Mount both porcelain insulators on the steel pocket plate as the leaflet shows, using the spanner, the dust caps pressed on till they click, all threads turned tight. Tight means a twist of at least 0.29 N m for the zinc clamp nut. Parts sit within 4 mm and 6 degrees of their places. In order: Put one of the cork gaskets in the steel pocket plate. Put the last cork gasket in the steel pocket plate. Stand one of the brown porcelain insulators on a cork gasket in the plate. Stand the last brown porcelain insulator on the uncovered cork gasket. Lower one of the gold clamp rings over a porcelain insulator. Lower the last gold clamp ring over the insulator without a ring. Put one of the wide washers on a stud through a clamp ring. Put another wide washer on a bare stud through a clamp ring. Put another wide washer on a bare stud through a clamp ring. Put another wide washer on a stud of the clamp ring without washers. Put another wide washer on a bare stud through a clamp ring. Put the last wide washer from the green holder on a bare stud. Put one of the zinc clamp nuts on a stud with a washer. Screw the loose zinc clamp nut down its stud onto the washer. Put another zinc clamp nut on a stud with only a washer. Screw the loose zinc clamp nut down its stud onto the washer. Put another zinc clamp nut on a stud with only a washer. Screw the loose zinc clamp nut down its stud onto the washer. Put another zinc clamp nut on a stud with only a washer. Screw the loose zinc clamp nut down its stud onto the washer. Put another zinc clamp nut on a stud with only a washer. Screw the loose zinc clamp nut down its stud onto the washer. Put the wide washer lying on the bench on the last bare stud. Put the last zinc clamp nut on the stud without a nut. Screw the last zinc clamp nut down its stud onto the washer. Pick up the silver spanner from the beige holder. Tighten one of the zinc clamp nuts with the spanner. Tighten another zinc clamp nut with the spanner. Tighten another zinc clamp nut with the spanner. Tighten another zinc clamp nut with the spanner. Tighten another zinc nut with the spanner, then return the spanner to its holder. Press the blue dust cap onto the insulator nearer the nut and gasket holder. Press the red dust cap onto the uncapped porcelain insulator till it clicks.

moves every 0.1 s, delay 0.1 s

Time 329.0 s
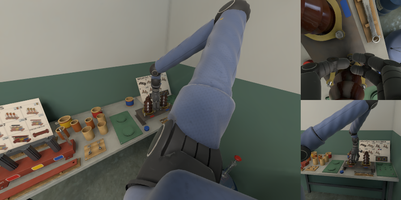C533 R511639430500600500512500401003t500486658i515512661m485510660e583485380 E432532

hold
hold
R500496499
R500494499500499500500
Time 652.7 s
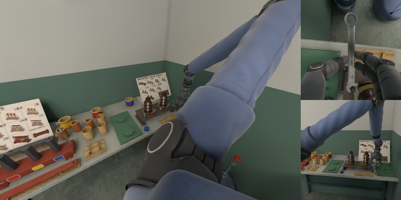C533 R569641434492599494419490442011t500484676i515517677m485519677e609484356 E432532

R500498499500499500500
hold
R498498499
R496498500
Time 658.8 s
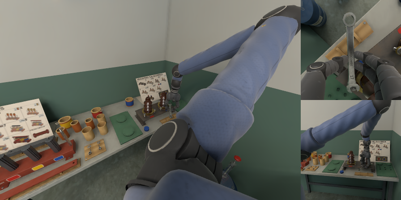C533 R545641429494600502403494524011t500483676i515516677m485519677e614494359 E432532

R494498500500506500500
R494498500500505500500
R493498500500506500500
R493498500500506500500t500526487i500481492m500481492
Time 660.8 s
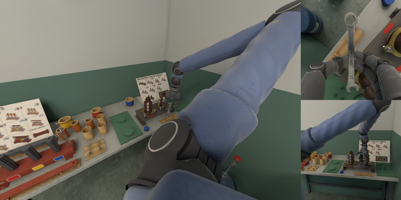C533 R542624424494600504407493536011t500483676i515516677m485519677e616488351 E432532

R498433501497500496500e487472488
R498434505498498496500e494488494
R497447516499488496500e490494507
R496462528499476497500
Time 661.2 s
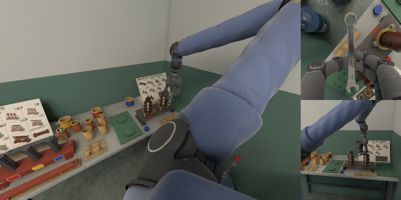C532 R541601428499600502404498528011t500484676i515516677m485519677e612480347 E432532

R495480538499467498500
R495492543499461499500
R495496547500459499500
R495497548501459500500
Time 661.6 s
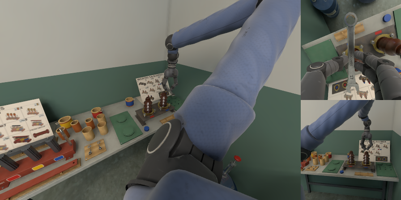C533 R540596446500600499404500472011t500484676i515516677m485519677e598474357 E432532

R495497547502458500500
R495497549502457500500
R495499548502457500500
R495503546502456500500t500527486
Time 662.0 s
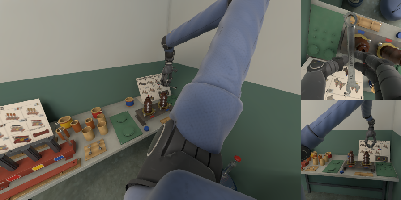C533 R537597471500600499449499414011t500484676i515516677m485519677e581471370 E432532

R495510542501455500500
R495520535501456500500
R494531527500456500500
R494540521499455500500
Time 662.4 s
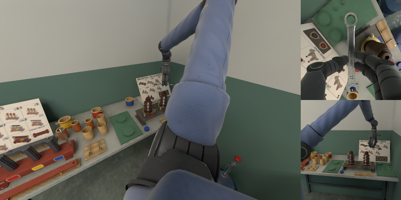C533 R535606484501600497507497400011t500484676i515516677m485519677e562474382 E432532

R494544517499457500500
R494544515499458499500
R494543513499459499500e478535530
R494543513499459499500e493545531
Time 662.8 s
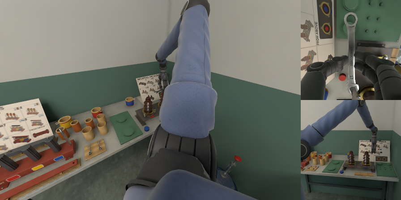C533 R532626492505600494566492426011t500484676i515516677m485519677e548484394 E432532

R496540512500463498500e495542527
R496529509500472498500e489529519
R496516504501483499500
R498505500501492500500
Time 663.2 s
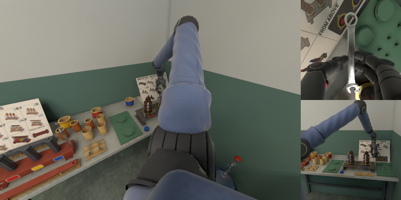C533 R530640496510599496591489461011t500484676i515516677m485519677e544494401 E432532

R500499498
hold
hold
hold
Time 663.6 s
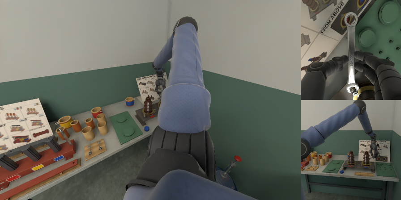C533 R530641497509599496592490462011t500484676i515516677m485519677e544495402 E432532

hold
R501497498
hold
hold
hold
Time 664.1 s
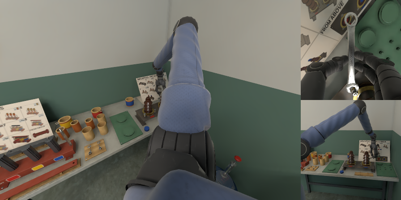C533 R530641497509599496592490462011t500484676i515516677m485519677e545494401 E432532

R500497498
R498497497500498500500
R496498495500496500500
R496499495501495500500m500482493
R496498495501496500500
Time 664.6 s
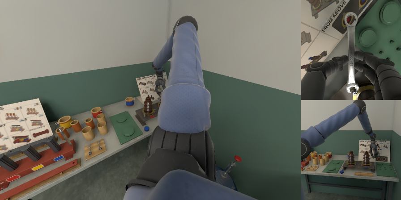C533 R529641496510599497594490466011t500484676i515516677m485519677e544493401 E432532

R497498495500497500500
R498498495
R500498495
R501497495
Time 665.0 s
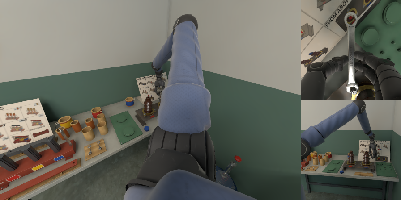C533 R528641494510599497595490470011t500484676i515516677m485519677e544492400 E432532

R501497495
R501497494
R501498493
R500498492
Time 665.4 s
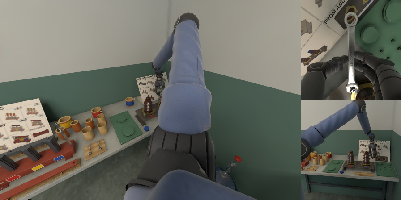C533 R528641492510599498595490469011t500484676i515516677m485519677e545491399 E432532

R500497500
R500497501
hold
hold
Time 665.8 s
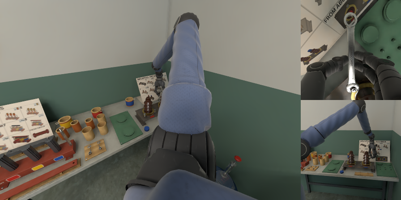C533 R528641492510599497595490470011t500484676i515516677m485519677e545491400 E432532

hold
hold
hold
R503498499
R504498497
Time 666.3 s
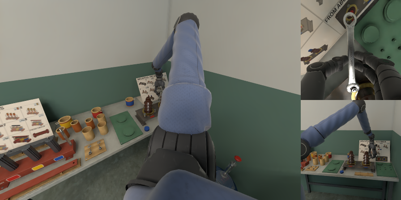C533 R528641492510600497595490470011t500484676i515516677m485519677e545491400 E432532

R504498495
R504498493
R501497499
hold
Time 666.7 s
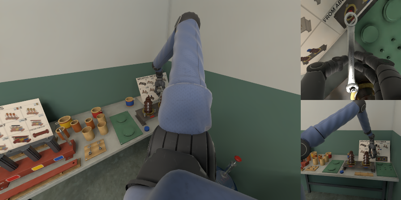C533 R529641492510600498595490470011t500484676i515516677m485519677e545491399 E432532

hold
hold
hold
hold
R502498501500500499500
